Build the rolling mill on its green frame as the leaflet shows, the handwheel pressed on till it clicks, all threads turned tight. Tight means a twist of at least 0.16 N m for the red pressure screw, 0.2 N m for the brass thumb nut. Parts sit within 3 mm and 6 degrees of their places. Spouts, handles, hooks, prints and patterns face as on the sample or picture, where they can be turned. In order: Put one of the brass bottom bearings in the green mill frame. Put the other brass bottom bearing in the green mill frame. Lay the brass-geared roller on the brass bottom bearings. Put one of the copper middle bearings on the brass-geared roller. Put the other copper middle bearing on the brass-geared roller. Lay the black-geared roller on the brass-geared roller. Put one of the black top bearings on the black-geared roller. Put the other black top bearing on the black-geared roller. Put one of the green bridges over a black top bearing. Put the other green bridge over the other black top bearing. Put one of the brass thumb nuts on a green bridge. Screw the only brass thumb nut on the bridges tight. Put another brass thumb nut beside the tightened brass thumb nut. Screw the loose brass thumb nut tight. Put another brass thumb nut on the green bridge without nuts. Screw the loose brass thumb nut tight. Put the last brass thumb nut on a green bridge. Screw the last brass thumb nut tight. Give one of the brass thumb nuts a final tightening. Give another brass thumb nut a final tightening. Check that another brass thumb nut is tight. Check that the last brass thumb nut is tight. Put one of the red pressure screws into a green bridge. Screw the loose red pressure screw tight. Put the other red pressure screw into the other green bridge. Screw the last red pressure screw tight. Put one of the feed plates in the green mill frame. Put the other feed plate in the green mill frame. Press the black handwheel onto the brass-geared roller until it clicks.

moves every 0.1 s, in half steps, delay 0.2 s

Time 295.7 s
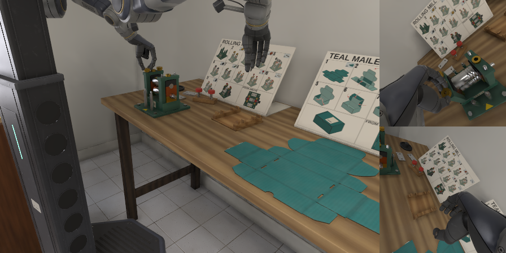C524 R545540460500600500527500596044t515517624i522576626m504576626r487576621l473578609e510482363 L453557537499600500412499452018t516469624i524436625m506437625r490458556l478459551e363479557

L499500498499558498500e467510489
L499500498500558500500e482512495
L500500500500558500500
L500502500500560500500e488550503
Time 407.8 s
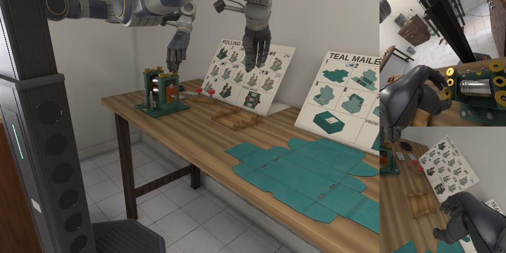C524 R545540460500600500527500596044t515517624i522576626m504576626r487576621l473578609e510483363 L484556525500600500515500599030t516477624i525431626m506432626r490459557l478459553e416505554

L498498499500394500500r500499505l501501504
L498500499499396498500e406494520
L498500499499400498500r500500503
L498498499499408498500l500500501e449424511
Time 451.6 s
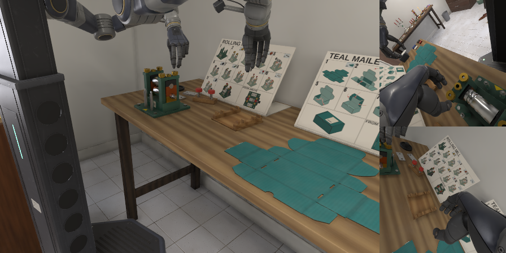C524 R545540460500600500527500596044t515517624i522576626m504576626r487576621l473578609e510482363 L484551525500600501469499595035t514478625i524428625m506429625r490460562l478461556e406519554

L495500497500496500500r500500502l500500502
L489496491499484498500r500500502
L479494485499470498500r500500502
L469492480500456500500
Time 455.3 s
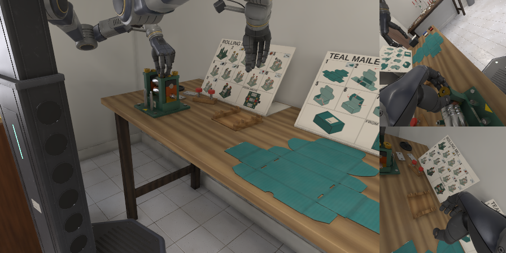C524 R545540460500600500527500596044t515517624i522576626m504576626r487576621l473578609e510482363 L471559515501600500444501583015t516467624i524436625m504436626r490459557l479460552e386529554

L495498504500536500500
L495498504502536501500
L495498506502538501500
L495498506501538502500t501470487r500499500
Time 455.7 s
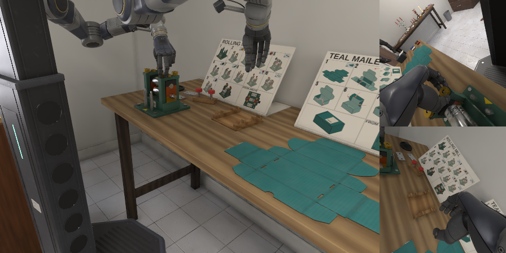C524 R545540460500600500527500596044t515517624i522576626m504576626r487576621l473578609e510482363 L471559515500600499472501596015t516467624i524436626m504437626r490458556l478458551e395526554

L495498506501536502500e536480502
L495498506502536499500t499470487i497520492
L495498506502526499500
hold
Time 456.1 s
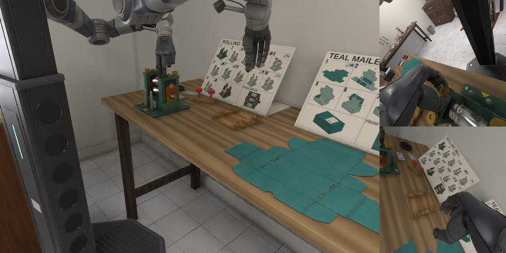C524 R545540460500600500527500596044t515517624i522576626m504576626r487576621l473578609e510482363 L472559516500600499499501600015t518466624i524435626m504437625r490457556l478458551e402523554

L495498504t496472487
hold
Lt496476489i496517494m502517492
L496498501t498489496i498507498m501507497
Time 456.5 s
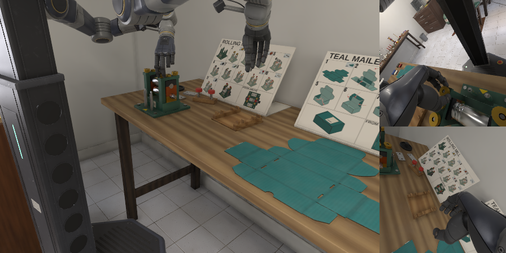C524 R545540460500600500527500596044t515517624i522576626m504576626r487576621l473578609e510482363 L472559516500600499507501600014t519466624i525436625m503437626r490457556l478458551e403522554

L496498499t500501500i500499500m500499500
L497498497t500501500i500498500m499498500
L498498494t500502500i500497500m500497500
L498498494500480500500t499503500i500496500m500496500
L498498494500456500500t498508500i499495500m501493500r500501502l500501503e462512505
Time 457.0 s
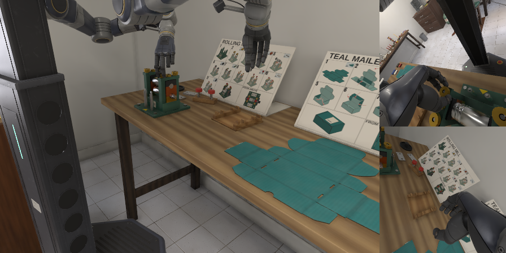C524 R545540460500600500527500596044t515517624i522576626m504576626r487576621l473578609e510482363 L472559515500600500507500600019t519469624i526434625m503435626r490457556l478458551e404522554

L497500497500444500500t496508500i499497500m502496500r500502506
L496500499500442500500t496506500i499499500m503498500r500501505l501502506
L496500501500442500500t498501500i499500500l501501503
L498498501500442500500t499499500r500500502l500500503e451514498
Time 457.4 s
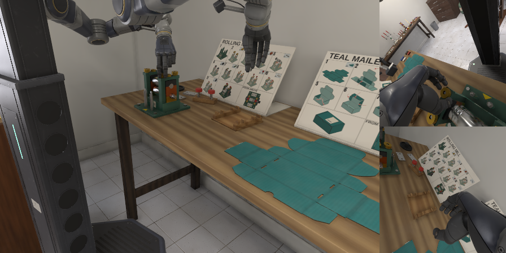C524 R545540460500600500527500596044t515517624i522576626m504576626r487576621l473578609e510483363 L472559515500600500480500598031t518476624i525430625m504429626r490459559l478459553e397525554

L498498499500442500500r500500502l500500502
L496500499502442499500r500500502
L498500499501440498500r500500502e461510495
L498498499499442498500r500500502l500500501
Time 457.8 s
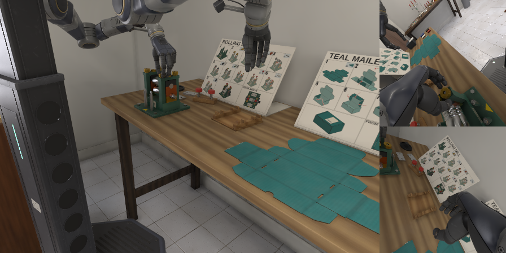C524 R545540460500600500527500596044t515517624i522576626m504576626r487576621l473578609e510482363 L472559515499600500435500576032t515477624i524430625m506429626r490459563l478460558e384529554

L498498499498462501500
L498498501500486500500r500501501
L498500501r500501501l501501501
L498500499500500500500
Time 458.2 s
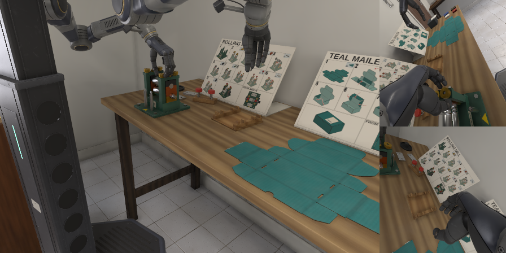C524 R545540460500600500527500596044t515517624i522576626m504576626r487576621l473578609e510482363 L472559515500600500414500550032t515477624i524430625m506429626r490459565l478460559e380530553

hold
Lt500498500i500503500m500503500
Lt500495500i500505500m500506500
Li500505500
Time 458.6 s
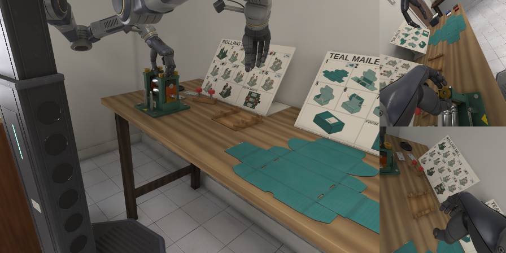C524 R545540460500600500527500596044t515517624i522576626m504576626r487576621l473578609e510482363 L472559515500600500413500550031t515476624i524430625m506430626r490460566l479461560e380530553

Lt500496500i500505500m500506500
Lt500501500i500505500m500506500
Lt500501500i500505500m500503500
Lt500496499i499502499m500503498
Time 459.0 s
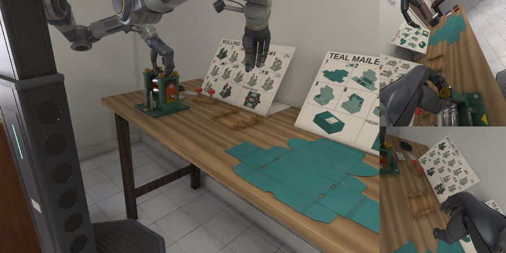C524 R545540460500600500527500596044t515517624i522576626m504576626r487576621l473578609e510482363 L472559515500600500413500550022t515473625i524436626m506436626r490460566l479461560e380530553

Lt501481495i498508497m500509495r500500498l500499498
Lt503470489i498513495m499514493r500500497l501500497
Lt502475492i498512496m499512495r500500497l501500497
Lt501477492r500500497l501500497
Lm500512495r500500497
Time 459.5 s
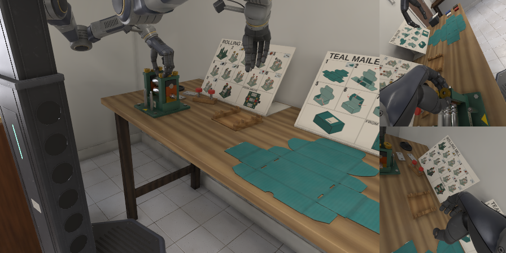C524 R545540460500600500527500596044t515517624i522576626m504576626r487576621l473578609e510482363 L472559515500600500414500550017t516471624i524438625m506438625r490460564l479461557e380530553

Lr500500497l500500498
L494498502500512500500r500500497l500500498
L492498502500528500500
L491498505500536500500t501476491i498513495m500514494r500499497l500499498
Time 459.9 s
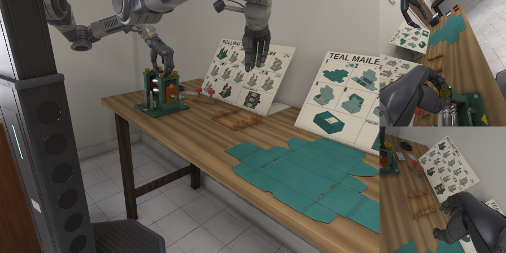C524 R545540460500600500527500596044t515517624i522576626m504576626r487576621l473578609e510482363 L471559515500600500414500551017t516470624i523438625m505438625r490460560l479461554e380530553

L489498505500536500500t500474490i498515495m500516493
L489500505500536500500t500471488i498517493m500517492e515486508
L491500505500538500500t500471488i497519493m500519491r499499499l500499499
L490498503501538502500t499472488
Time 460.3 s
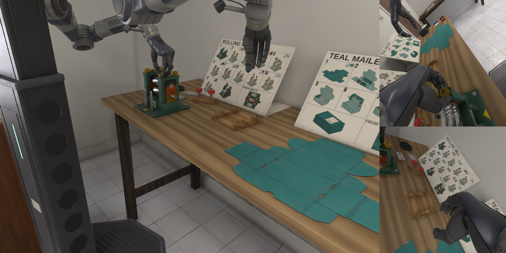C524 R545540460500600500527500596044t515517624i522576626m504576626r487576621l473578609e510482363 L471559515500600500430501571016t517468624i524437626m505437626r491459557l479460552e383529554

L492498502501538502500i496520492r500499499l500499499
L493500504500538500500
L493500504502538499500
L493498504502540501500t495473488i498522491r499498499
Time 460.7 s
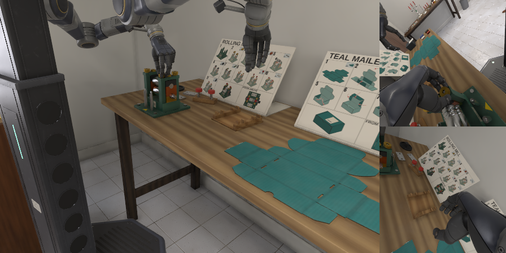C524 R545540460500600500527500596044t515517624i522576626m504576626r487576621l473578609e510482363 L471559515500600499452501588015t519467623i523435626m503439625r490458556l478459551e389527554

L493498504501540502500e537480504
L493500504501538502500t493474489i498523491e536480502
L495500504502538501500e538480501
L495498504502540499500t491475488
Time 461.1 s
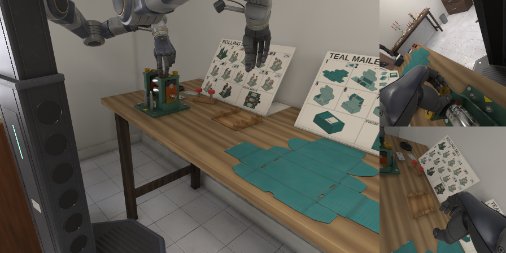C524 R545540460500600500527500596044t515517624i522576626m504576626r487576621l473578609e510482363 L471559516500600499478501598013t521466623i523436626m502439625r490457556l478458551e396524555

L495498506500538500500
L495498504501526502500t489475488
hold
Lt488475488
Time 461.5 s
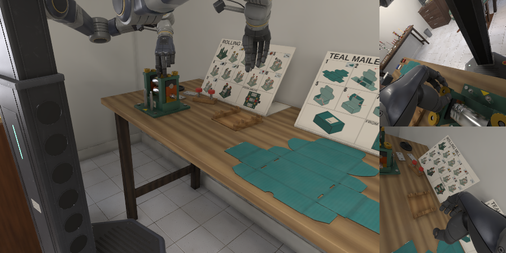C524 R545540460500600500527500596044t515517624i522576626m504576626r487576621l473578609e510482363 L472559516501600499502501600013t521465623i524435626m502439625r490457556l478458551e402522554

Lt487475488
Lt488479491i498519493m503516492
L494500502t494491497i499508498m502506498
L496500499t500501500i499499500m500499500
L494500495t500502500i499498500m499498500
L496498493t499502500i499497500m499497500
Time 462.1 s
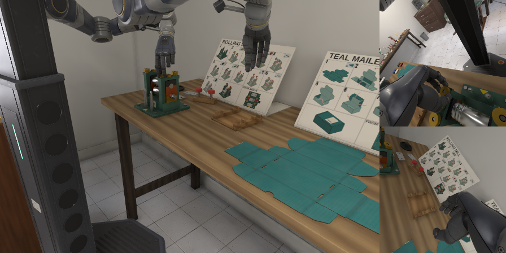C524 R545540460500600500527500596044t515517624i522576626m504576626r487576621l473578609e510482363 L472559516500600499505501600014t521466623i525435626m502439625r490457556l478458551e403522554

L498488494t499503500i500496500m500497500
L499472496t497507500i500495500m501492500r500502504l500501503
L498462499t494509501m503493500
L498462499t495506501r500502507l501502506
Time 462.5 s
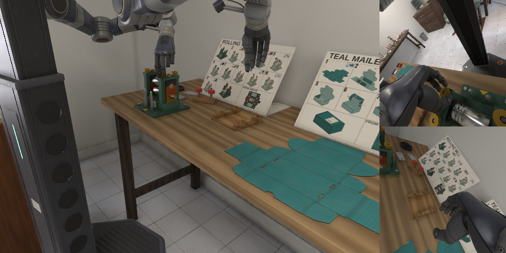C524 R545540460500600500527500596044t515517624i522576626m504576626r487576621l473578609e510482363 L471557515500600500506500600023t521471624i524431626m501435626r490457556l478458551e404521554

L498476499m503499500r500500504e504482505
Lr500500504l500500503
Lt499500500m502500500l500500502
Lr500500502
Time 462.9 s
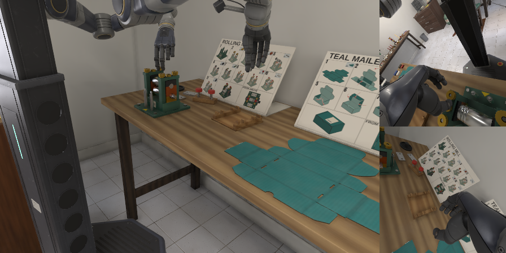C524 R545540460500600500527500596044t515517624i522576626m504576626r487576621l473578609e510483363 L472551515500600500507500600034t516478624i524428626m505429626r490459563l479461557e405517555

L496498499
L490494507500490500500r500501501l501500501
L482486518500476500500r500501501
L473478529500460500500
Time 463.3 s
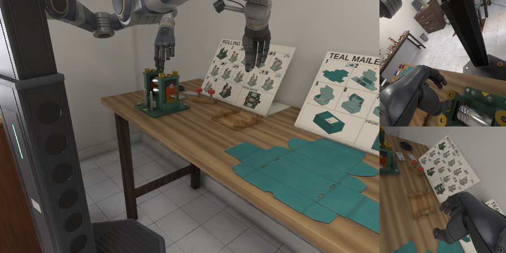C524 R545540460500600500527500596044t515517624i522576626m504576626r487576621l473578609e510482363 L471551515500600500504500600034t515478624i524428626m506429626r490459565l478461559e404517556

L467472537499448498500
L464470540500442500500e415502509
L462470540500440500500e416496504
L463476542500440500500e416500498
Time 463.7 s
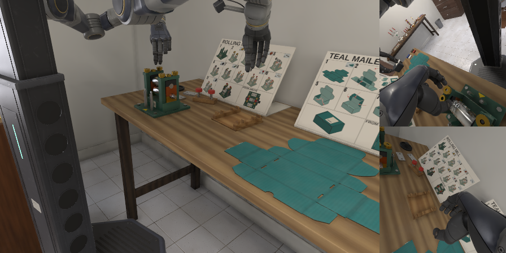C524 R545540460500600500527500596044t515517624i522576626m504576626r487576621l473578609e510482363 L465545523500600500468500595034t515478624i524428626m506429626r490460566l479461559e388519558

L464486542500440500500e416508492
L464504540500440500500e420514484
L464524540500442500500
L472550531500454500500
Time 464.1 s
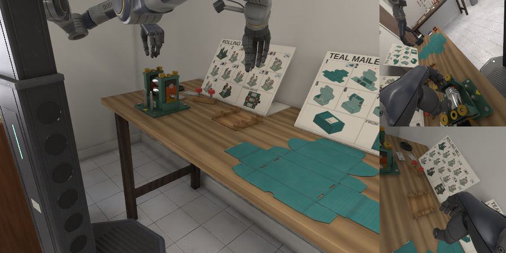C524 R545540460500600500527500596044t515517624i522576626m504576626r487576621l473578609e510483363 L458543532500600500429500570034t515478624i524428626m506429626r490460566l479461559e370520556

L480570518500470500500
L490568507
L496548501502496499500e489520484
L500526500
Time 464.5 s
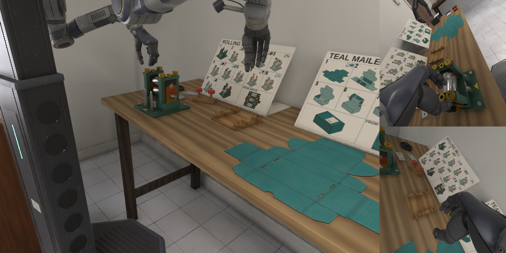C524 R545540460500600500527500596044t515517624i522576626m504576626r487576621l473578609e510482363 L453556537500600499414501551034t515478624i524428626m506429626r490460566l479461559e360529549

hold
hold
hold
hold
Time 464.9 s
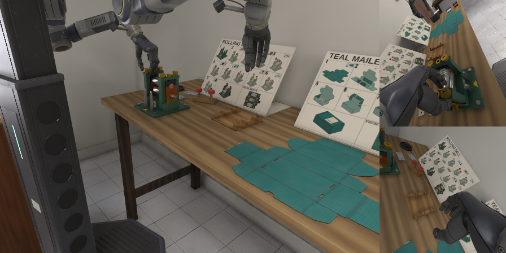C524 R545540460500600500527500596044t515517624i522576626m504576626r487576621l473578609e510482363 L453559537500600500413500550034t515478624i524428626m506429626r490460566l479461559e359530548

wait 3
Lt500495500i500506500m500506500
hold
Lt500495500i500507500m500506500
Lt500495500i500507500m500506500
Li500507500m500506500
Lt499500500i500502500m500503500
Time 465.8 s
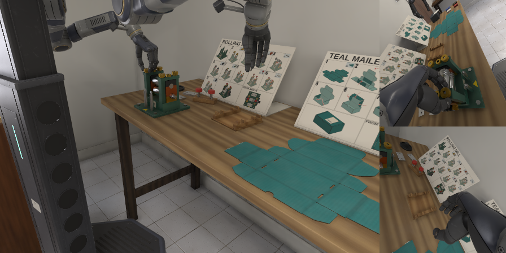C524 R545540460500600500527500596044t515517624i522576626m504576626r487576621l473578609e510482363 L453559537500600500413500550022t515473625i524435626m506436626r490460566l479461559e359530548

Lt501489497i499507497m500505497r500500499l500500499
Lt502475491i498512495m499511494r500500497l500500497
Lt504464484i497518492m499516491
Lt504466485i497517493r500500497l501499497
Li496518493m499516492r500500497
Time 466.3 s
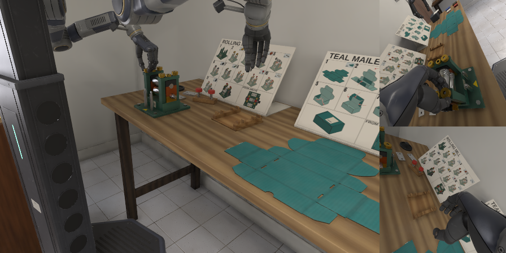C524 R545540460500600500527500596044t515517624i522576626m504576626r487576621l473578609e510483363 L453559537500600500413500550017t515471624i524438625m506439625r490460564l478461557e359530548

Ll501499498
L498498499501506502500r500500497l500500498
L494498500500520500500
L492498502500532500500i498519493r500499497l500500498
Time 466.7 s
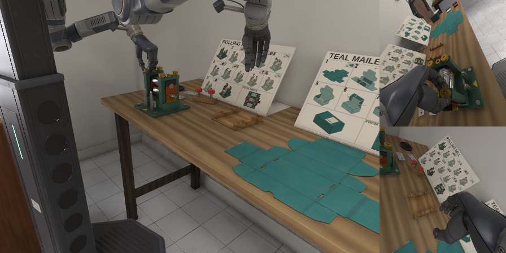C524 R545540460500600500527500596044t515517624i522576626m504576626r487576621l473578609e510482363 L453559537500600500414500551016t515470624i523438625m506439625r490460561l479460555e359530549

L490498503500536500500
L488498503500538500500
L490498503501538502500t500469486i497522491r500499499l500499499
L490498503501538502500e528482517
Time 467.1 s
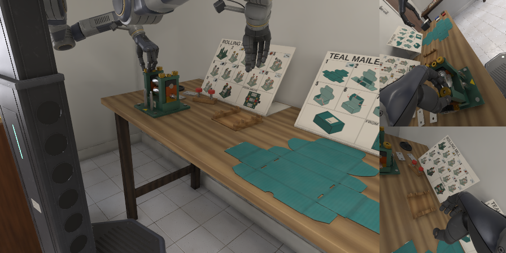C524 R545540460500600500527500596044t515517624i522576626m504576626r487576621l473578609e510482363 L453559538501600500427501569016t518468624i524436626m505439625r490459557l478460552e363529551

L490498503500538500500e528480517
L490498503500538500500t498470487r500499499l500499499
L491498505501538502500
L493498504501538502500
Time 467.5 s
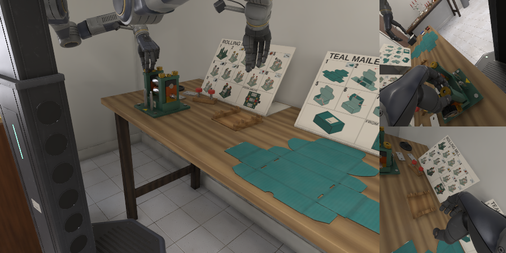C524 R545540460500600500527500596044t515517624i522576626m504576626r487576621l473578609e510482363 L453559538501600499449501586015t519468623i525437626m505439625r490458557l478459552e370526554

L493498504502538501500t496471487r499499499
L493498504502538499500
L493498504500540500500t493472487e534480511
L493498504501540502500
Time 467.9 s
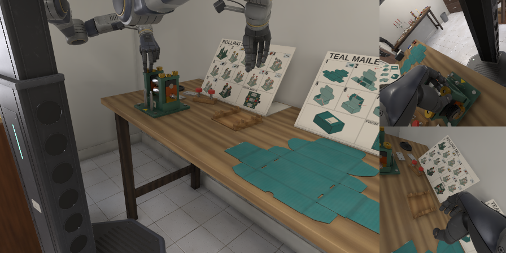C524 R545540460500600500527500596044t515517624i522576626m504576626r487576621l473578609e510482363 L453559538500600500474500597014t521467623i525436626m504439625r490457556l478458551e377524556

L493498504502540501500
L490498503501534502500t495472488i495525491e530474510
Le515476508
L487498504502508501500t501472488i494528489m501515493
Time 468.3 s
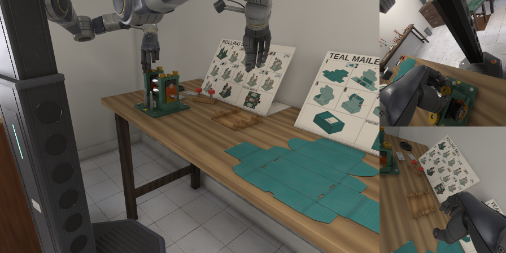C524 R545540460500600500527500596044t515517624i522576626m504576626r487576621l473578609e510482363 L454559538500600499502501600014t517467623i526434626m504441624r489457555l478458551e384519558

hold
hold
L486498502501502502500t500483494i489515495m500509496
L487498498t499497499i497501500m499502499
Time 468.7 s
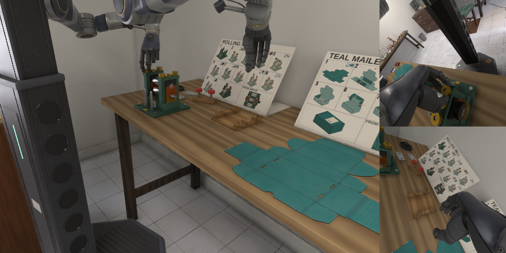C524 R545540460500600500527500596044t515517624i522576626m504576626r487576621l473578609e510482363 L455559538501600500506500600010t514465623i533439626m506441625r489457555l478458551e385518558

L488498495t500501500i499498500m499499500
L490498495501498502500t500502500i501497500m500497500
L492498494501472502500t501502499i501496499m501497499
L495500497500442500500t502504499i500492499m501495499r500501501l500501501
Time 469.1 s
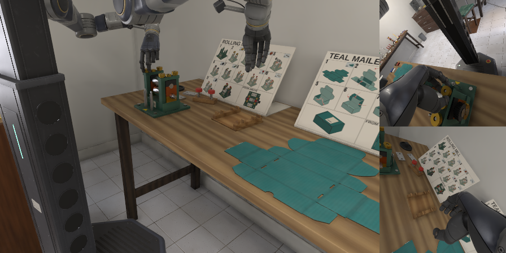C524 R545540460500600500527500596044t515517624i522576626m504576626r487576621l473578609e510482363 L454559538500600500506500600016t512469624i531437626m504439626r489457555l478458551e384518558

L496500499500428500500t503507500i496492499m501491499r500501502l501502505e433522486
L496500499500426500500t503508501i496496500m501493500r500500505l500501503
L498500499500426500500t501503501i494499500r500501504l501502505e438518481
L499498498499426498500i496501501r500502506l500500503
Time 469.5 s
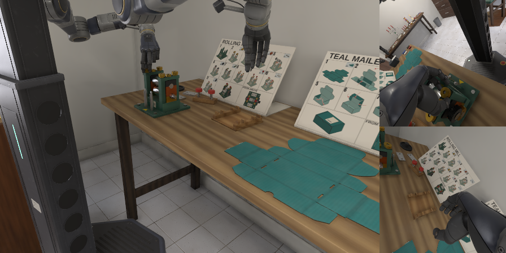C524 R545540460500600500527500596044t515517624i522576626m504576626r487576621l473578609e510482363 L453559537499600500464500593030t514475623i529428625m505431624r490458557l478459554e372523555

L499498498499428498500i497501500r500501505
L498500499500432500500m500500501r500501504l501500502e452510479
L498498499500458500500i499501500l501500501
hold
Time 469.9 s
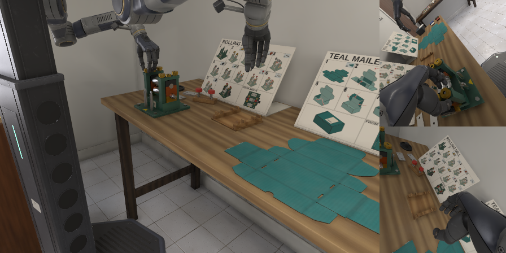C524 R545540460500600500527500596044t515517624i522576626m504576626r487576621l473578609e510482363 L454559537500600500425500566033t515477624i525429626m506429625r490460564l478460557e362526551

L500500500500498500500r500500501l500501501
Ll500501501
hold
Lt500497501i500505500m500505500l501500501
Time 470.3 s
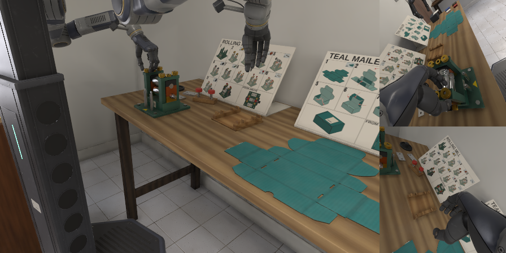C524 R545540460500600500527500596044t515517624i522576626m504576626r487576621l473578609e510482363 L454559537500600500413500550032t515477624i524430626m506429626r490460566l478460558e358526550

Lt500496501i500506500m500506500
Lt500495500i500506500m500506500
Lt500494500i500506500m500506500
Lt500499500i500506500m500506500
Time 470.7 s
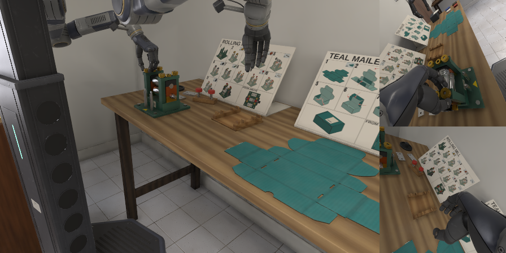C524 R545540460500600500527500596044t515517624i522576626m504576626r487576621l473578609e510482363 L454559537500600500413500550023t515474625i524435626m506435626r490460566l479461560e358526550

Li500502500m500506500
Lt500491497i499505498m500504498r500500499
Lt502476492i498510496m500508495r500500497l500500498
Lt504465486i497516494m499514492
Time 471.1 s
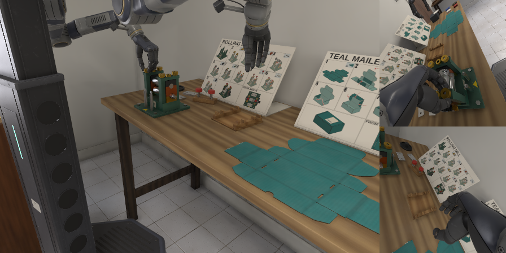C524 R545540460500600500527500596044t515517624i522576626m504576626r487576621l473578609e510482363 L454559537500600500414500550020t515474625i524438626m506439626r490460566l479461560e358526550

L498498499t504464485i497518493m499515492r500500497l501500497
Lm499516492r500500497
L498498499r500500497l501499498
L496498499502502499500t503466485r500500497l500500498
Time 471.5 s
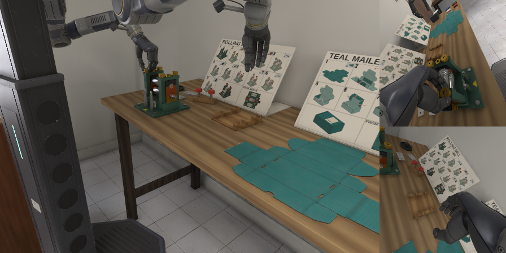C524 R545540460500600500527500596044t515517624i522576626m504576626r487576621l473578609e510482363 L453559537500600500413500550016t516470624i524439626m505440625r490460563l479461557e358526550

L494498500501516498500i496519493m501515493r500500497l500500498
L492498500500530500500
L490498501500536500500i496520492r500499497l500499498
L488500501500538500500
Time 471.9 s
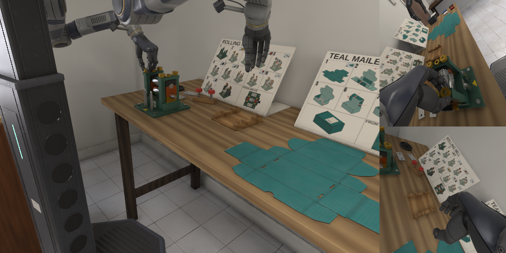C524 R545540460500600500527500596044t515517624i522576626m504576626r487576621l473578609e510482363 L453559538501600500419500559016t518470624i524437626m506439625r490460559l479460554e359526551

L488500501501538502500t499467486i497522491l500499498e525486515
L487500500501540502500t500469486i497524490r500499499e528482517
L487500498501540502500
L487500498501540502500
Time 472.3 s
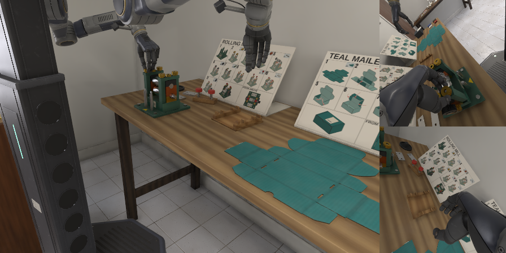C524 R546540460500600500527500596044t515517624i522576626m504576626r487576621l473578609e510482363 L454559538501600500438501579015t518468624i525434627m506440625r490459557l478459552e365524553

L487500500501540502500t498470487i496526490r500498499l500499499
L487500500501540502500
L485498500501540504500
L484498501501540504500t504470486i491521492m499512493e535480513
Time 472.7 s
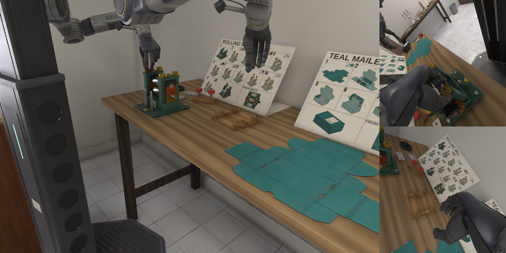C524 R546540460500600500527500596044t515517624i522576626m504576626r487576621l473578609e509482363 L454559539502600500462501592012t515466623i530435626m506443624r490457556l478458551e372523555

L483498499501542502500t507469486i489523492m499515492e537478512
L484498501501542502500
L485498500501540502500
L485498500501536502500i494528490
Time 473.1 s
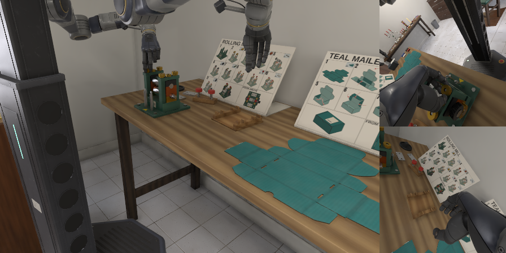C524 R545540460500600500527500596044t515517624i522576626m504576626r487576621l473578609e509482363 L455559539501600500489500599009t511462622i526432627m504444624r490457556l478458551e380519558

L485498500501524502500
Lt504471486m501511494
hold
Lt504470486m501511493
